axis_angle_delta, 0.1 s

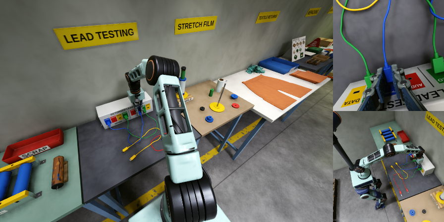R 648 -100 71, 4 0 -100, 4 100 0, 15. Base. Camera -11 90 683, 62 -40 -68, -54 -84 0

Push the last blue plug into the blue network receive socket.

position: 1.4 0.0 0.0; rotation: -0.08 -0.99 0.08 0.4; gripper: 0.0
base: 0.0 0.0 0.0
